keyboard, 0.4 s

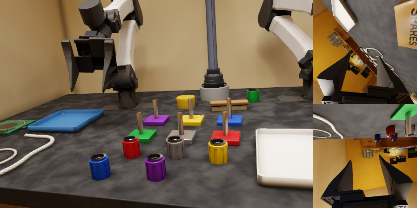R -179 116 680, -12 48 -87, 99 11 -8, 75. L 423 146 633, -25 55 -79, 81 57 15, 75. Camera 248, -3 25 97, 99 10 0

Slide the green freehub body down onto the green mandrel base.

R> d8 f1 s4 i1 q1 l1 x10
